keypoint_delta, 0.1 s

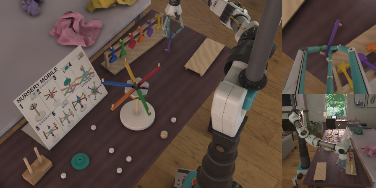R 144 1536 1573, -7 98 -16, -95 -1 32, 5, tips 0 -11 198, 6 5 197, -1 7 196. Base. Camera 1574, -1 79 61, 100 1 0

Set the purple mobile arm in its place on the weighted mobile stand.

R503468481541501484448493488t500534484i467471478m532475477 B500500500
